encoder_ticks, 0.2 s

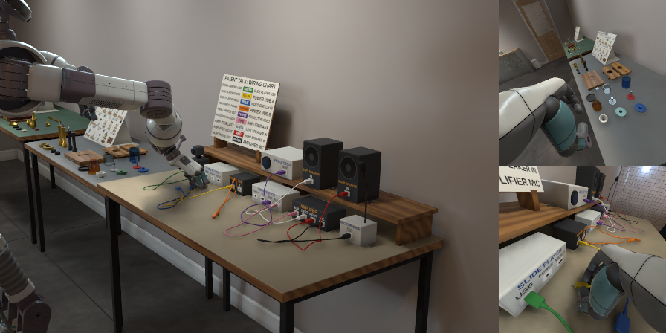R joints 96 8 -120 70 -125 84 -13, 816 -29 801, 37 5 -93, 13 -99 0, 1, tips 24 42 133, 27 73 135, 9 54 93. L joints 123 79 -120 124 -130 95 -38, 569 513 1036, 25 0 -97, 0 -100 0, 11, tips 24 -36 133, 26 -80 135, 8 -54 93. Torso joints 524. Base. Camera -507 -2199 1571, 57 78 -26, 81 -59 0
3143,2141,688,2847,626,3003,1901,1,24,42,133,27,73,135,9,54,93,3444,2942,681,3453,572,3132,1616,11,24,-36,133,26,-80,135,8,-54,93,524,0,0,2048

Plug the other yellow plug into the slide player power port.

3143,2141,688,2847,626,3003,1901,0,25,46,132,27,69,134,9,54,93,3444,2942,681,3453,572,3131,1616,11,24,-36,133,25,-80,136,8,-54,93,524,0,0,2048
